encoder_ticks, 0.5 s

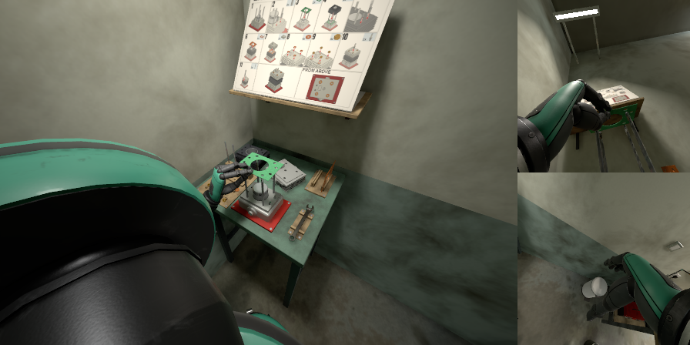R joints -4 78 50 114 84 -98 15, 378 -440 403, 0 0 -100, 100 0 0, 96, tips 15 -12 123, 21 106 124, 4 106 125, -13 107 122, -28 104 102. L joints -24 2 38 105 -22 71 63, 332 370 209, 93 -35 12, 11 -6 -99, 0, tips 15 -41 123, 24 -50 125, 6 -51 125, -10 -43 56, -22 -42 51. Torso joints 316. Base. Head 45 39. Camera 86 60 553, 51 54 -66, 70 -71 -4
2003,2938,2613,3346,3006,936,2220,96,15,-12,123,21,106,124,4,106,125,-13,107,122,-28,104,102,1773,2066,2484,3247,1802,2855,2761,0,15,-41,123,24,-50,125,6,-51,125,-10,-43,56,-22,-42,51,316,0,0,2048,2557,2496

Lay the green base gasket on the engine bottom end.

2003,2938,2613,3346,3007,936,2219,96,15,-12,123,21,106,124,4,106,125,-13,107,122,-28,104,102,1762,2096,2456,3217,1847,2870,2713,0,21,-81,97,17,-27,113,4,-30,110,-10,-44,56,-22,-42,51,315,0,0,2048,2558,2495
